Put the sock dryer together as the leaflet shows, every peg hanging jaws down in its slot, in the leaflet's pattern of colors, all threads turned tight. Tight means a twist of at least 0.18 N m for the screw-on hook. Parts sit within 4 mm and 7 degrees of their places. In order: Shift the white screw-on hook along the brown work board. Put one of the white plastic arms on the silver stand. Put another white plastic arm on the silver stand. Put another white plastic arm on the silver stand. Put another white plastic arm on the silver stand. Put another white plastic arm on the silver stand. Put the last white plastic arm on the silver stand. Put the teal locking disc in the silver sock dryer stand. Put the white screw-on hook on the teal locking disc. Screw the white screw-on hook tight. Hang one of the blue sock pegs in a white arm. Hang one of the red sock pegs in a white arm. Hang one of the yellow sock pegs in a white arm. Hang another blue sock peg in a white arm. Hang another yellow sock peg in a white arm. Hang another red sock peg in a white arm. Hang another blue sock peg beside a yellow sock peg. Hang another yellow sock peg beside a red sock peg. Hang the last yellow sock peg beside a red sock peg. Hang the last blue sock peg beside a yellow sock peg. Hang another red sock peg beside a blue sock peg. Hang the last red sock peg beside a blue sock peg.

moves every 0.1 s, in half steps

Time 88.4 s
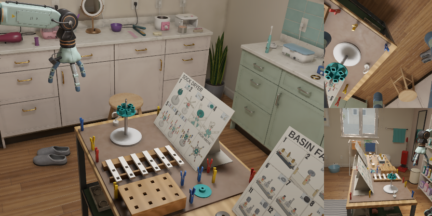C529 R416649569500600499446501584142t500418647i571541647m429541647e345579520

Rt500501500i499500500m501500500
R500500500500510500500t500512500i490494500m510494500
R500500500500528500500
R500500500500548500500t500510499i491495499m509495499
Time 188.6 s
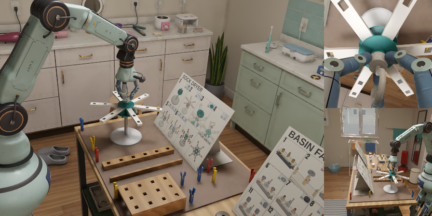C529 R472673584500600500405500469024t500481647i518510646m483511646e413572533

R500500500500614500500i489495495m509494495
R500500500501616502500t500509496i487495494m510493495
R500500500501618502500t500510495i486494493m512492494
R500500500498618501500t500511495
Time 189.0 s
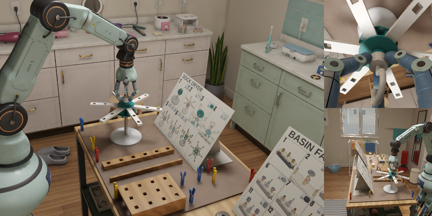C529 R472673584500600500416500554023t500481646i518510646m483511646e413572533

R501500502498616501500
R501500502501618502500m512491493
R501500502500616500500
R501500502500618500500
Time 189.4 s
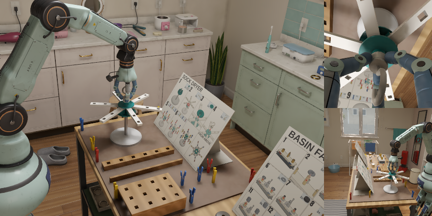C529 R472673584500600499488501599023t500481646i518510646m483511646e413572533

R501500502500616500500
R502500499501618502500
R502500499501620502500
R502500499500618500500
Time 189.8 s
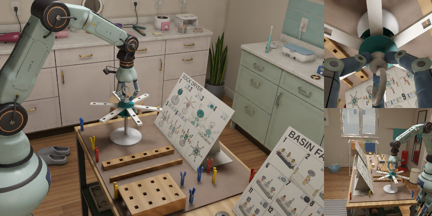C529 R472673584499600500570501571023t500481646i518510646m483510646e413572533

R502500499500616500500
R502500499500616500500i485495493m512492494
R502500499500618500500
R502500499500618500500
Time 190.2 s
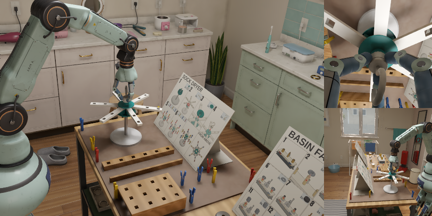C529 R472673584500600500600500491023t500481646i517510646m483510646e413572533

R502500499500618500500
R501500497500618500500
R501500497500616500500
R501500497501616502500
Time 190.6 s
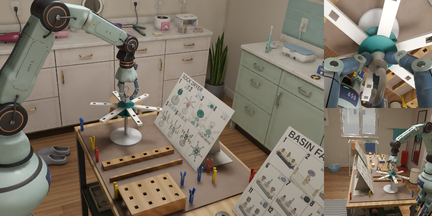C529 R472673584500600500555500417023t500481646i517510646m483510646e413572533

R499500498501616502500
R499500498500618500500t500508497i489496496m509494496
R499500498498618501500t500503499i496499499m503498499
R499500498498610501500t500499500i501501500m499501500
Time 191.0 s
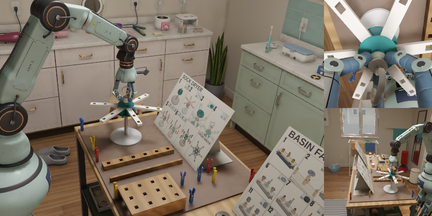C529 R472673584500600501481501402024t500481647i517510646m483510646e413572533

R500500500500570500500t500497500i503502500m497502500
Rt500496500i504503500m496502500
hold
R500500500500500500500t500497500i502501500m499500500
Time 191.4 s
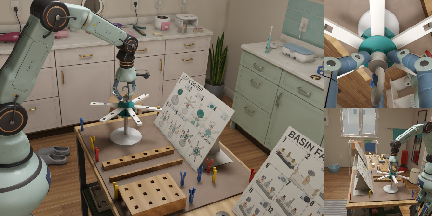C529 R472673584500600500443501418032t500477647i521513646m479513646e413572533

Rt500498500m499500500
R500500500500492500500
R500500500500450500500t500499500
R499500498500406500500
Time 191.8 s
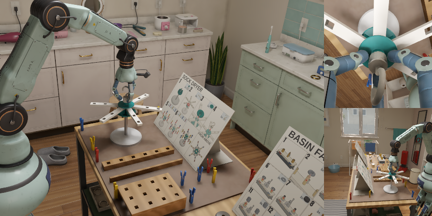C529 R472673584500600500456500410035t500475647i522513646m478513646e413572533

R499500498500386500500
R498500501499384498500
R498500501499382498500
R500500500500384500500
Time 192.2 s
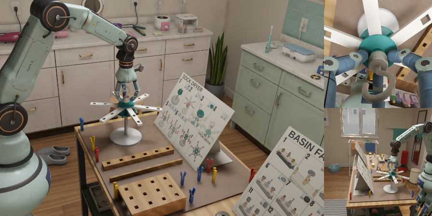C529 R472673584500600500541500409035t500474647i522513646m478513646e413572533

R502500499500384500500
R502500499500384500500
R500500500500382500500
R500500500500384500500
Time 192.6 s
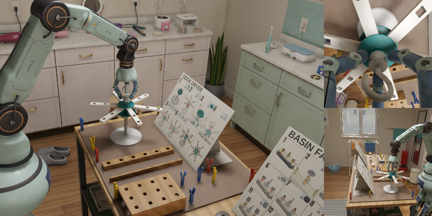C529 R472673584500600500597500475035t500474647i522513646m478513646e413572533

R500500500500382500500
R500500500500384500500
R500500500502384499500
R500500500502382499500
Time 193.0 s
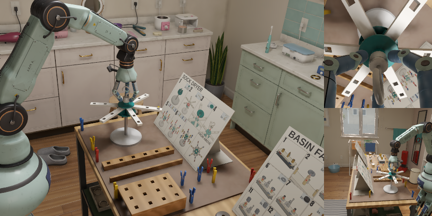C529 R472673584500600500580500560035t500474647i522513646m478513646e413572533

R500500500499384498500
R500500500499384498500
R500500500500384500500
R500500500500384500500
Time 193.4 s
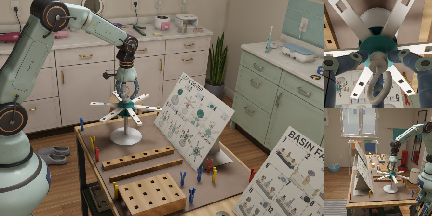C529 R472673584500600500504500600035t500474647i522513646m478513646e413572533

R500500500499382498500
R500500500499384498500
R498500501500384500500
R500500500500382500500
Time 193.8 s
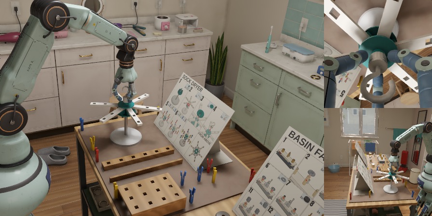C529 R472673584500600500425500566035t500474647i522513646m478513646e413572533

R500500500500382500500
R500500500502384499500t500506500i496498500m504498500
R500500500501382497500
R500500500499390498500t500506500i496498500
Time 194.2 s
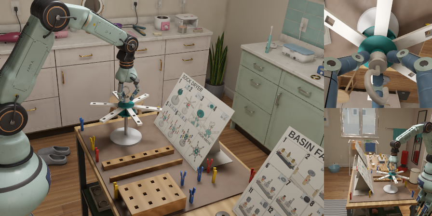C529 R472673584500600500400500495031t500477647i520512647m479512646e413572533

R500500500500432500500i496497500m504498500
R500500500500476500500t500501499i496497500m504498500
Rt500503499i500499500m501500500
R498500501t500507497i495497497m506497497
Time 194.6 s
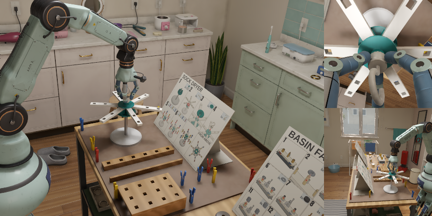C529 R472673584500600500411500454026t500479647i517510647m482511647e413572533

Rt500511496i490495495m510494495
Rt500514494i486493493m514492493
R498500501500526500500m513492493
R498500501500574500500
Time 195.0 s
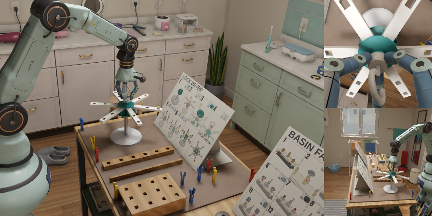C529 R472673584500600500408500461023t500481647i517509646m483511646e413572533

R498500501501606502500t500512495m512491493
R500500500501616502500
R500500500500620500500
R498500501500618500500
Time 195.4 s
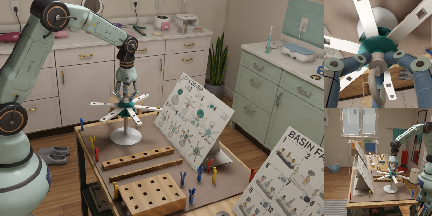C529 R472674584500600500406500533023t500481647i517509646m483511646e413572533

R500500500501616502500
R500500500501616502500
R500500500499616503500i486495493m512490493
R500500500499616503500
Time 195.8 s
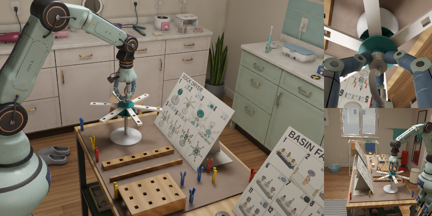C529 R472674584500600500477500597023t500481647i517509646m483511646e413572533

R500500500500618500500
R500500500500618500500
R500500500500616500500
R502500499500616500500
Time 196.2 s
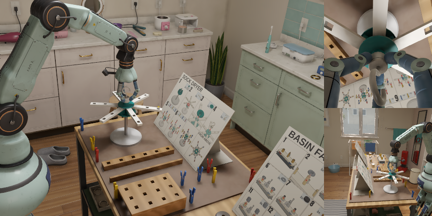C529 R472674584500600500561500579023t500481647i517510646m483511646e413572533

R502500499501618502500
R502500499501618502500
R501500497500616500500
R501500497500618500500
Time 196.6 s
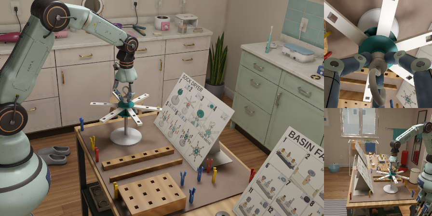C529 R472674584500600500600500502023t500481647i517510646m483511646e413572533

R501500497500618500500
R501500497501616502500
R499500498501618502500t500511495i485495493m511489493
R499500498498618501500
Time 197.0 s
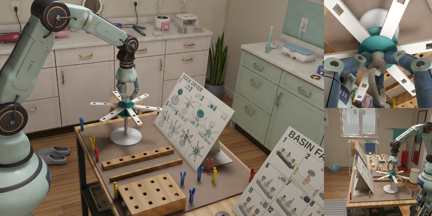C529 R472674584500600500565501424023t500481647i517509646m483511646e413572533

R499500498498618501500
R499500498500618500500
R498500496500616500500t500506498i492498497m506495497
R497500499500618500500t500501500i500499500m501500500
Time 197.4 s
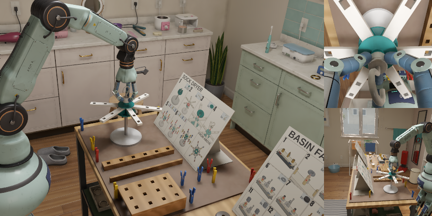C529 R472674584500600500481500402023t500480647i517509646m483510646e413572533

R497500499500590500500t500498500i502501500m498501500
R497500499500542500500t500496500i503502500m496502500
Rt500494499i504504500m495502500
Rt500495499i504504500m497501500
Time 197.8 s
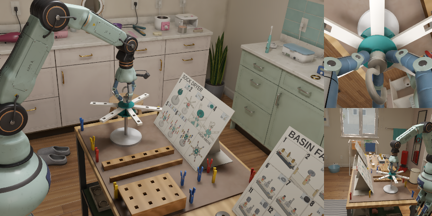C529 R472674584501600500443500418031t500476647i520511646m479512646e413572533

R500500500500500500500t500498499i502502500
Rm499500500
hold
R500500500500474500500
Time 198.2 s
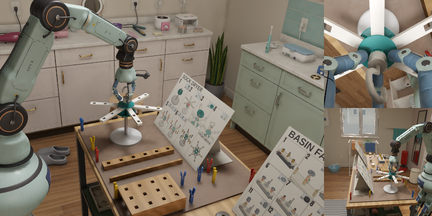C529 R472674584501600500445500416036t500474646i523513646m478513646e413572533

R502500499500426500500
R503500501500394500500
R501500502500384500500
R500498500500384500500
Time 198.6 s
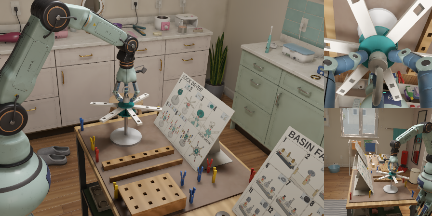C529 R472674584500600500520500402036t500474646i523513646m478513646e413572533

R500498500500382500500
R500500500500382500500
R500500500499384498500
R500500500499384498500
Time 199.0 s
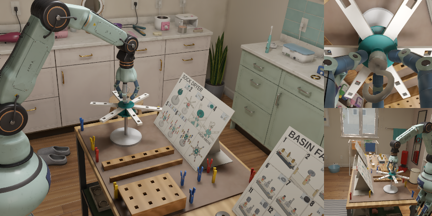C529 R472674584500600500583500445036t500474646i523513646m478513646e413572533

R500500500500384500500
R500500500500382500500
R500500500500384500500
R500500500500384500500
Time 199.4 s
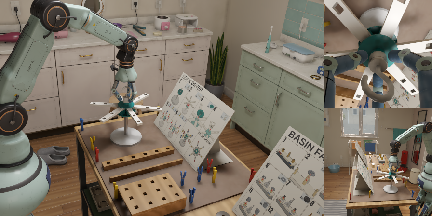C529 R472674584500600500592500540036t500474646i523513646m478513646e413572533

R500500500500384500500
R500500500500382500500
R500500500500384500500
R500500500500384500500
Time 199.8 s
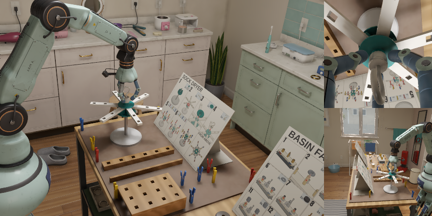C529 R472674584500600500526500597036t500474646i523513646m478513646e413572533

R500500500502382499500
R500500500501384497500
R500500500499382498500
R500500500499382498500
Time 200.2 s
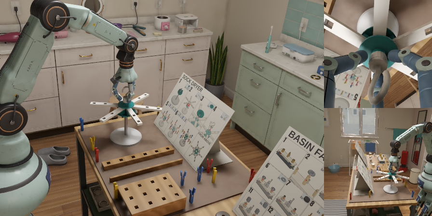C529 R472674584500600500441500581036t500474646i523513646m478513646e413572533

R500500500500384500500
R500500500500384500500
R500500500500384500500
R500500500499382498500t500504500i496498500m504498500
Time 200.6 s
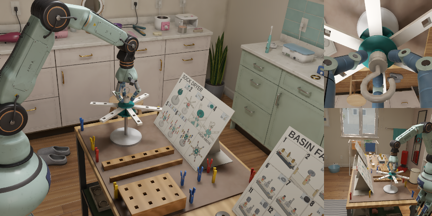C529 R472674584500600500400500505036t500474646i523513646m478513646e413572533

R500500500501382497500
R500500500502408499500i496498500
R500500500500458500500t500504500i496498500m504498500
Ri496498500m504498500
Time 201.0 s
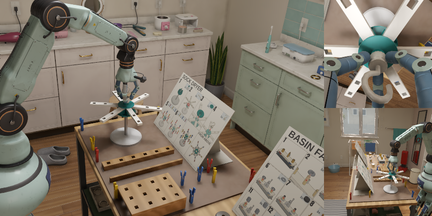C529 R472674584500600500411500454027t500478646i518511647m482511647e413572533

R500500500t500499500i496497500m499500500
R500500500500500500500t500504498i493496497m506496497
Rt500515493i481489489m519489489
Rt500519491i477487485m524487486
R500500500500524500500
R500502500500564500500
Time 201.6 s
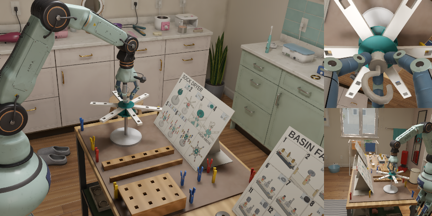C529 R472674584500600500408500461023t500480646i517509646m483510646e413572533

R500502500500592500500m521487487
R500504500500600500500t500517491i476489484m522485485
R500504500501602502500t500520490i472488482m524483483
R500506500501602502500t500522488i470486479m527481480
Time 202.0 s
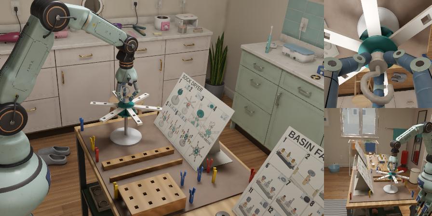C529 R472674584500600500402500522022t500481645i517508646m484511645e413572533

R500506500499602503500t500523487i468486478m528481479
R500506500498600501500
R500506500500602500500
R500504500500602500500
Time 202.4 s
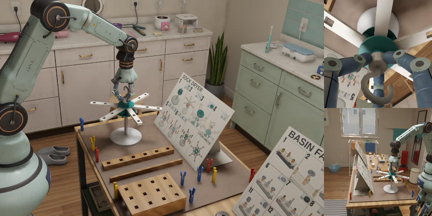C529 R472674584501600500454500589022t500481645i517508646m484511645e413572533

R500504500501602502500
R500506500501602502500
R502504499501602502500i468487478m528480479
R502504499499600503500
